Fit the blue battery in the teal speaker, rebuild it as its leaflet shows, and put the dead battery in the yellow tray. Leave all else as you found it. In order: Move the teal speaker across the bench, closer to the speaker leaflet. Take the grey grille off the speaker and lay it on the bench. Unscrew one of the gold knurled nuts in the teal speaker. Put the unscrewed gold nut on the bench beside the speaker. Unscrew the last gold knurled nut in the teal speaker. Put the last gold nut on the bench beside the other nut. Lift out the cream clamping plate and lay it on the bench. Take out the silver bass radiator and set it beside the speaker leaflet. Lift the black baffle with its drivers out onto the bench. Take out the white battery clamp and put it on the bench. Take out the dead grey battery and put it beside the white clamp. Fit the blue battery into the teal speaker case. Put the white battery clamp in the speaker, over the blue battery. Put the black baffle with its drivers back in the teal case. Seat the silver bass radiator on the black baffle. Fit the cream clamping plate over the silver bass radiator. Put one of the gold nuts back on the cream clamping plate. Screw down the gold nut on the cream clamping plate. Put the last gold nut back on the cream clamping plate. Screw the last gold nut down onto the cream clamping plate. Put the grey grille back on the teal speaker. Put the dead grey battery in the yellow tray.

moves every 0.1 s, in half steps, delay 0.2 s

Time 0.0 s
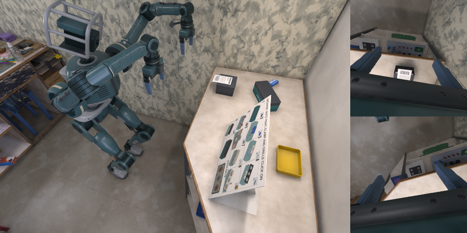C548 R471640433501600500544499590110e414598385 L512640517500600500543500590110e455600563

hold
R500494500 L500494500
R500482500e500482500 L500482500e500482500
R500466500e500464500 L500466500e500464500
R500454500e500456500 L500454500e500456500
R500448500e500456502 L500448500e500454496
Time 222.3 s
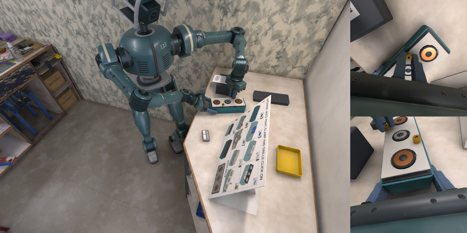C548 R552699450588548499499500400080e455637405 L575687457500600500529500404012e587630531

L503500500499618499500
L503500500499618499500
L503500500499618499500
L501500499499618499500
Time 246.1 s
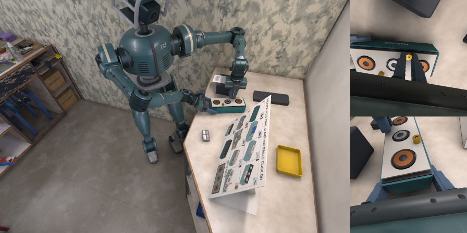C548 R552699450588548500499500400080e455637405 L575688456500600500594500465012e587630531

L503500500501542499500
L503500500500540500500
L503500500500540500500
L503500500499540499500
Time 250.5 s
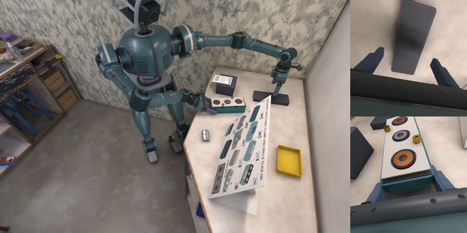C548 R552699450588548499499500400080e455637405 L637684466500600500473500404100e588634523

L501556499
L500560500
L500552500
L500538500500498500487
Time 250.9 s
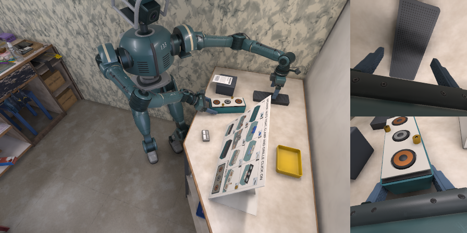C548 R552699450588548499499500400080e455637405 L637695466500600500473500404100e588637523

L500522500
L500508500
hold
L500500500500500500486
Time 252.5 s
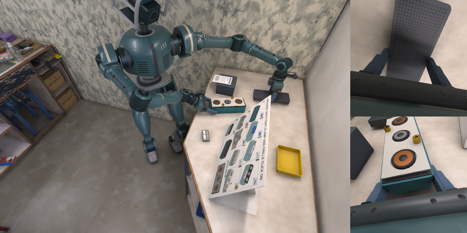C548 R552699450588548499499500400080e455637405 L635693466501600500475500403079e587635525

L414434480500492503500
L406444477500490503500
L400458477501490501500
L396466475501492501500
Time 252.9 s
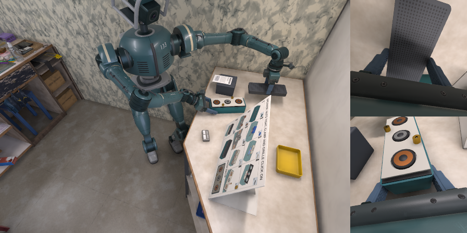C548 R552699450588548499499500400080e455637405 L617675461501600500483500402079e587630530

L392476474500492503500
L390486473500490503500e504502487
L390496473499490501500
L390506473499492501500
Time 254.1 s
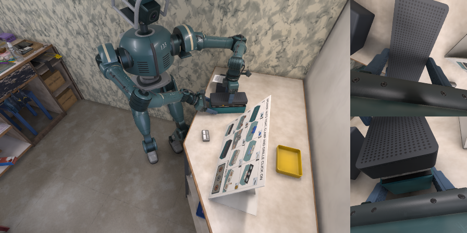C548 R552699450588548499499500400080e455637405 L567682449500600500498500400079e588638521

L500500500
L500500500
L500502500500498500500
L506508497
L510516496
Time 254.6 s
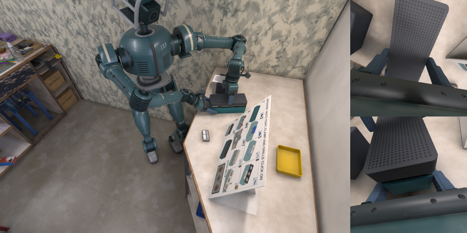C548 R552699450588548499499500400080e455637405 L567683449500600500498500400079e588638521

L507520496
L503520497
L500516497
L500518497
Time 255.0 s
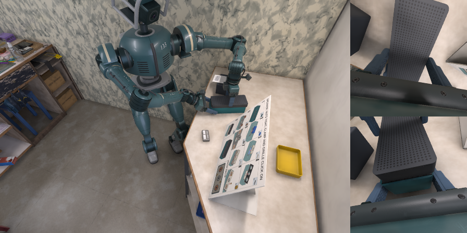C548 R552699450588548499499500400080e455637405 L569686449500600500499500400079e588638521

L500524497
L500530497
L500534497
L500538497
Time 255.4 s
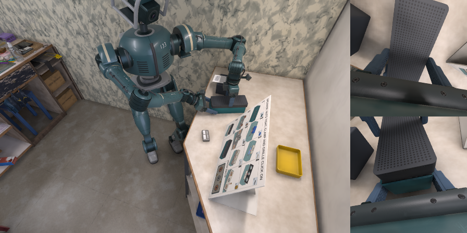C548 R552699450588548499499500400080e455637405 L569686449501600500499500400080e588639521

L500538497
hold
hold
R500504500 L500520497
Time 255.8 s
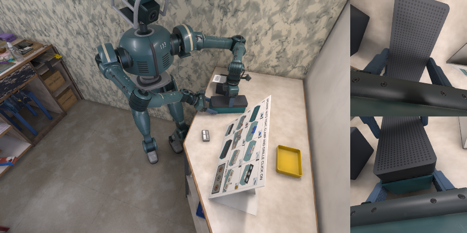C548 R552699450588548499499500400080e455638405 L569687449501600500499500400079e588639521

R500508500 L500508497
R500510500 L499498499
L500492497
L500492497
hold
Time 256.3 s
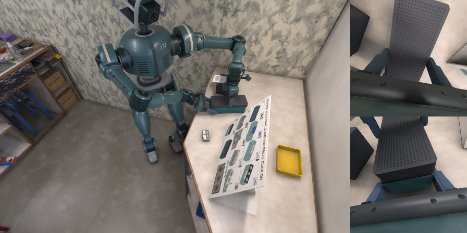C548 R552699450588548499499500400080e455638405 L569686449500600500499500400079e588639521

hold
R500506500 L500484497
R500502500 L500472497
R500500500 L499478499
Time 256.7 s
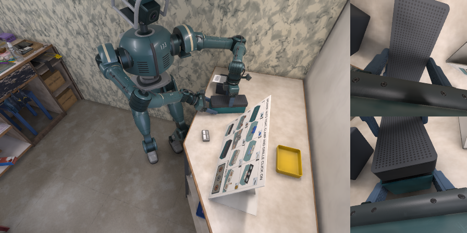C548 R552699450588548499499500400080e455638405 L569685449500600500499500400079e588638521

L499492499
hold
hold
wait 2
L500502500
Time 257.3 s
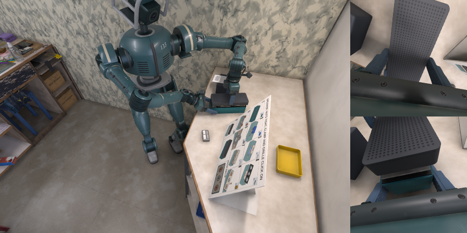C548 R552699450588548499499500400080e455637405 L569682448500600500499500400079e588638521

hold
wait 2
L500508506
L500516511500502500500
L500518508
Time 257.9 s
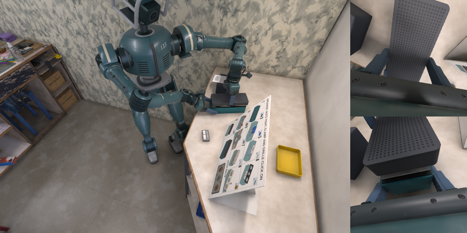C548 R552699450588548499499500400080e455637405 L569682448500600500499500400079e588638521

L500518503
L500516500
L501516501
L500512500
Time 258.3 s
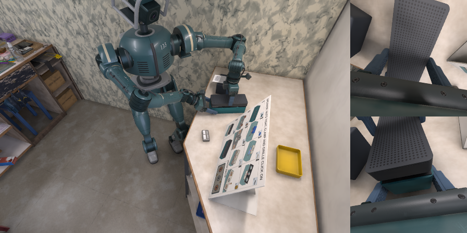C548 R552699450588548499499500400080e455637405 L568686450500600499498499400079e587638523

L500516500
L500522500
L500526500
L501528501
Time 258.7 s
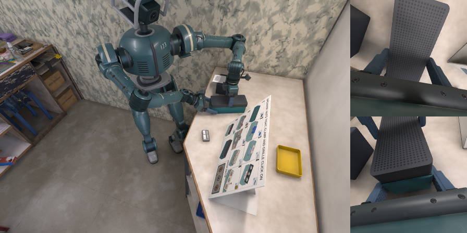C548 R552699450588548499499500400080e455637405 L569687450501600499498499400079e587638523

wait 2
R500504500 L500518500
R500510500 L499508501
L499500501
L500496500
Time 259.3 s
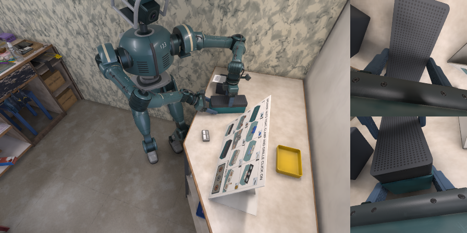C548 R552699450588548499499500400080e455638405 L569687450501600499498499400079e587638523

L500494500
hold
hold
hold
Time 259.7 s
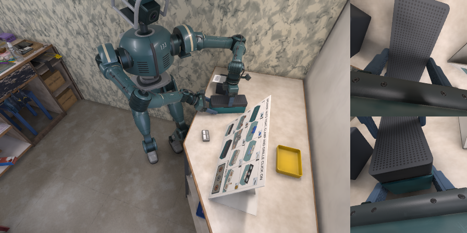C548 R552699450588548499499500400080e455638405 L568686450500600500498500400079e587638522

hold
R500506500 L501486501
R500502500 L501474501
R500500500 L500480500
L500492500
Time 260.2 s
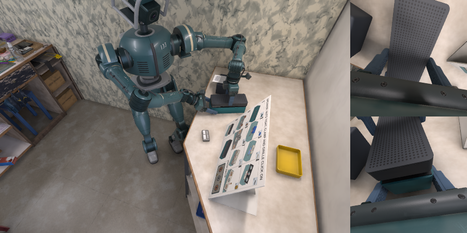C548 R552699450588548499499500400080e455637405 L569683450500600500498500400079e588637522

hold
L500500500
L500502500
L500510497
L501516496
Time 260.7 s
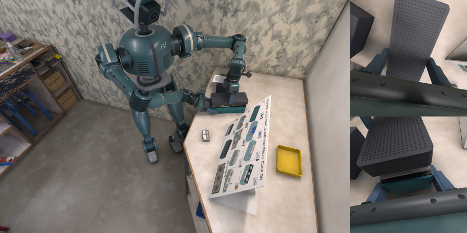C548 R552699450588548499499500400080e455637405 L569682450500600500498500400079e588637522

L501518496
L501516499
L500514500
L500512500
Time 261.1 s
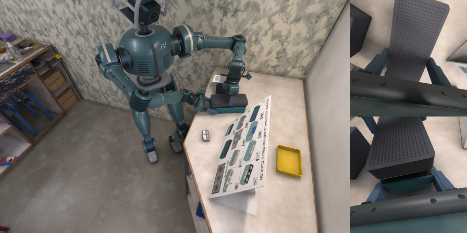C548 R552699450588548499499500400080e455637405 L569686449500600500498500400079e588638522

L500512500
L500514500
L500520500
L500524500
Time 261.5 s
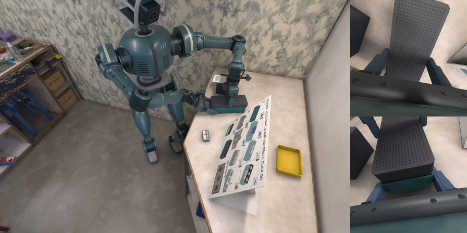C548 R552699450588548499499500400080e455637405 L569687449501600500498500400079e587638522

hold
L500526500
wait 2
R500504500 L500516500
R500510500 L500506500
L500500500
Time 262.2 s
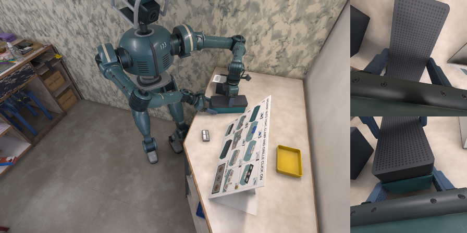C548 R552699450588548499499500400080e455638405 L569687449501600500498500400079e587639522

L500494500
hold
L500496500
hold
